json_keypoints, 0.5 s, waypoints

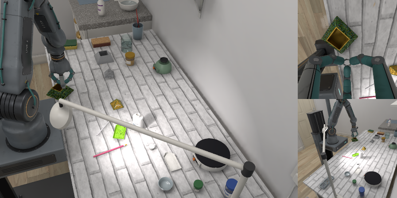R 234 290 86, 0 -1 -100, 81 -58 1, 15, tips 0 -17 132, 13 7 132, -13 7 132. Camera 211 -840 1003, 28 68 -68, 94 -35 4
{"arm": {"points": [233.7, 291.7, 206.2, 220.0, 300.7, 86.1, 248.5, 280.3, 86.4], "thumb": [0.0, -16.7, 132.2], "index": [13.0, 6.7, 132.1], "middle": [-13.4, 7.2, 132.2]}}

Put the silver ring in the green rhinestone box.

{"arm": {"points": [209.1, 338.3, 196.0, 201.1, 344.5, 76.0, 216.9, 331.5, 76.0], "thumb": [0.0, -13.3, 130.3], "index": [6.6, 3.9, 128.1], "middle": [-7.0, 3.6, 128.1]}}
